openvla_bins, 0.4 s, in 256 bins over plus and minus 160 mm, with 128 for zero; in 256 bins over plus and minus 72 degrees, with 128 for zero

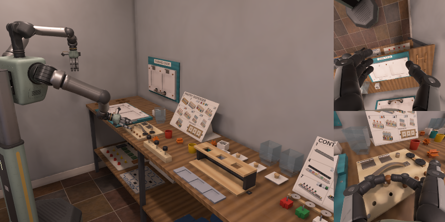R -280 88 2012, 95 26 19, 12 25 -96, 9, tips 0 -17 129, 23 91 138, 0 10 130, -23 83 143. L -764 -357 2140, 0 95 31, -27 -30 91, 76, tips 0 48 145, 23 -46 147, 0 -46 146, -23 -46 147. Base. Camera 1619, 0 -95 -32

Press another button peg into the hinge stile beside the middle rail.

128 135 131 128 128 128 0 128 128 128 128 128 128 128 128 128 128 128 128 128 128 128 128 128 128 155 128 128 128 128 128 128 128 128 128 128 128 128 128 128 128
